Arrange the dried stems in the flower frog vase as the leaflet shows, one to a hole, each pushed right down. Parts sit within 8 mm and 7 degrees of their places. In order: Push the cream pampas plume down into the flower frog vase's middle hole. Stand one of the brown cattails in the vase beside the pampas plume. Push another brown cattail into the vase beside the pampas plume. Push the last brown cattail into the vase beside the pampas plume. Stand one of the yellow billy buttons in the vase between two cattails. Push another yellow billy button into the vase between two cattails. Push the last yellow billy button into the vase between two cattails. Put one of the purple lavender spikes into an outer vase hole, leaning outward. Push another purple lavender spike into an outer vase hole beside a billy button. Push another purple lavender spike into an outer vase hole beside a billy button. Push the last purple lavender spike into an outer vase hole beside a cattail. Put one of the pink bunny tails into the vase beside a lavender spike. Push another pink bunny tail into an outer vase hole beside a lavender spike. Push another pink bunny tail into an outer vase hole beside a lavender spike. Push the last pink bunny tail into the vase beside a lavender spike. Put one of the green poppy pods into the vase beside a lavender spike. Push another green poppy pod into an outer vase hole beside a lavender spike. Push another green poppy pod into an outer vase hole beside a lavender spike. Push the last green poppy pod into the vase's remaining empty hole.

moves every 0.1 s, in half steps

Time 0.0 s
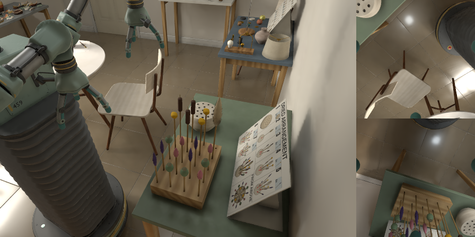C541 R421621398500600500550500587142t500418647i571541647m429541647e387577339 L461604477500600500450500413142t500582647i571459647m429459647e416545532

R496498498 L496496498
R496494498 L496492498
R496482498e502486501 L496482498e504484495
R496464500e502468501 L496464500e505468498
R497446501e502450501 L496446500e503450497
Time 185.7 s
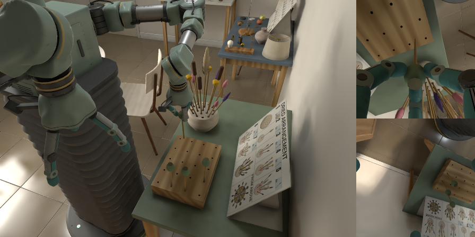C541 R451592331500600500545500589142t500418647i571541647m429541647e389551305 L502650428505597522401501516024t500520646i518489646m484490646e511572480

L595482593523460488500
L590486590523462488500
L584492584523464488500e499490528
L570502571520470489500
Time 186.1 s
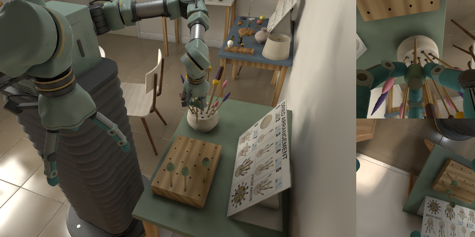C541 R451592331500600500545500589142t500418647i571541647m429541647e388551305 L516648442504594535400506496024t500520646i518489646m484490646e510568487

L552508557515476489500i487509493m513509493
L532508537
hold
hold
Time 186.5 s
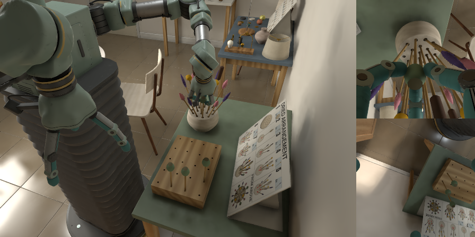C541 R451592331500600500545500589142t500418647i571541647m429541647e388551305 L522649448505591540401511488024t500520646i518490646m484491646e510569489

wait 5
L497498501
hold
hold
L497502507
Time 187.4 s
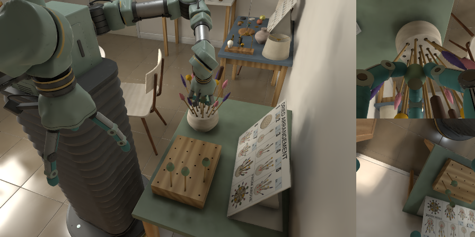C541 R451592331500600500545500589142t500418647i571541647m429541647e388551305 L522650448505591540401511488024t500520646i518490646m484491646e510569489

L496506514
L497514516
L498520514
L499530513
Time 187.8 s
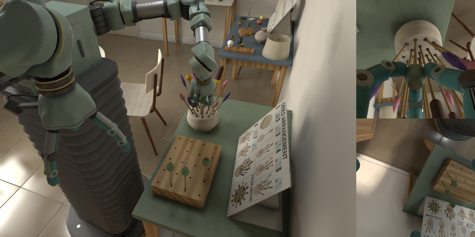C541 R451592331500600500545500589142t500418647i571541647m429541647e388551305 L522652449505591540401511488024t500520646i518490646m484491646e510570490

L500540515
L500550520
L501552522
L500540520
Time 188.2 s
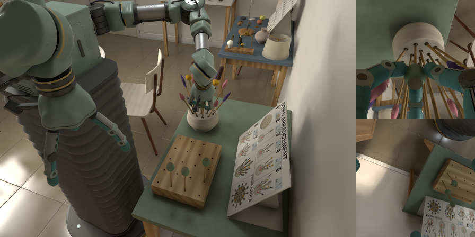C541 R451592331500600500545500589142t500418647i571541647m429541647e388551305 L522660452505591540401511488024t500520647i518490646m484491646e511575491

L499522513500500500500
hold
hold
L497498501
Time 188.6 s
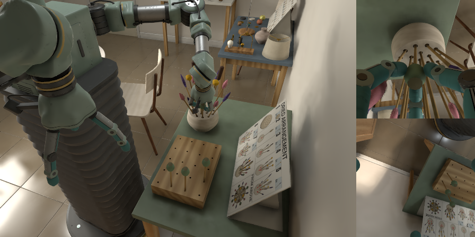C541 R451592331500600500545500589142t500418647i571541647m429541647e388551305 L522662453505591541401511488024t500520647i518490646m484491646e511576492

hold
Lt500494498i493505497m506505497
Lt500499500i499500500m501500500
Lt500501500i501499500m499499500
Lt500503500i502499500m498499500
Lt500504500i503498500m497498500
Li503498500m497498500
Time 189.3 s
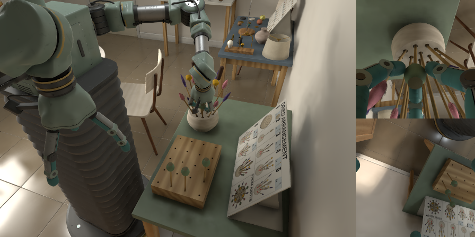C541 R451592331500600500545500589142t500418647i571541647m429541647e388551305 L522662453505591541401511488029t500523647i521488646m482489647e511576492

Li502499500m496498500
hold
Lt500501499
hold
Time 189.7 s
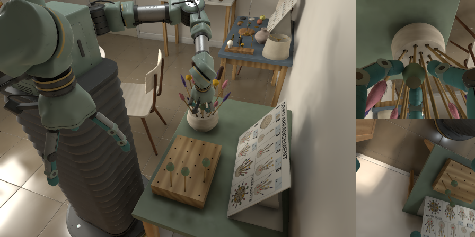C541 R451592331500600500545500589142t500418647i571541647m429541647e389551305 L522662453505591541401511488035t500525647i523487647m478487647e511576492

L497486497t500504500i502498500m497498500
L497464488
L496452474497500501500
L495454461495502502500t500501500
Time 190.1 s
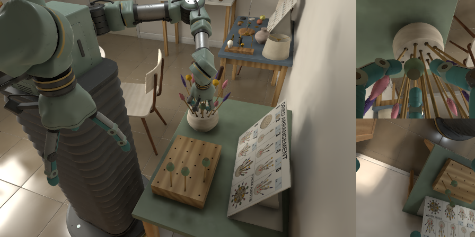C541 R451592331500600500545500589142t500418647i571541647m429541647e388551305 L522657450505592540401510488041t500529647i524486647m475486647e511574491

L495468439490502502500i501500500
L495482411483504504500
L493496384479506504500
L493504369476506505500
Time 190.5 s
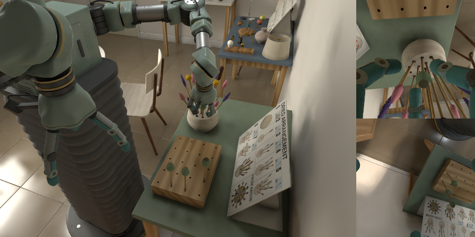C541 R451592331500600500545500589142t500418647i571541647m429541647e388551305 L521655436504595532401507489042t500529647i525486647m475486647e511573484

L493510362476506505500e494538417
L495512363474508504500
L495516363472508505500
L495518363472510505500
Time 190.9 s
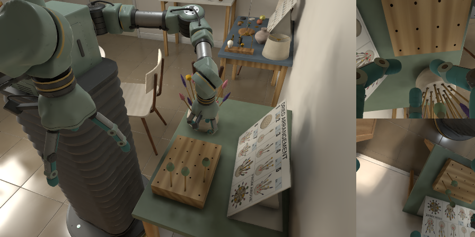C541 R451592331500600500545500589142t500418647i571541647m429541647e388551304 L521657412502598518400503493042t500529647i525486647m475486647e510579471

L494520365472510503500
L495518369472510503500
L494518382475508502500
L493518404480506500500
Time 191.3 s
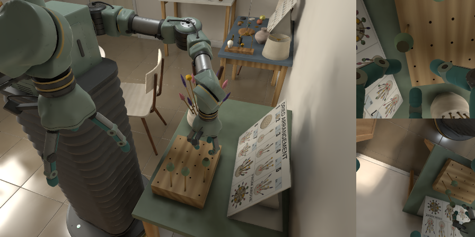C541 R451592331500600500545500589142t500418647i571541647m429541647e388551304 L520661391500600504400500498042t500529647i525486647m475486647e506585458

L494514432487504501500
L496508464
hold
hold
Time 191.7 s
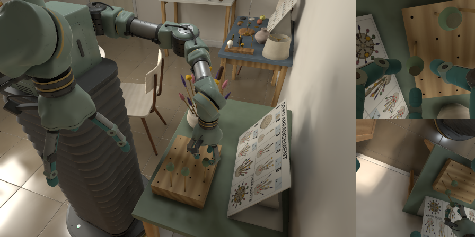C541 R451592331500600500545500589142t500418647i571541647m429541647e389551304 L520663384500600500400500499042t500529647i525486647m475486647e504588451

hold
hold
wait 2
L498496506
hold
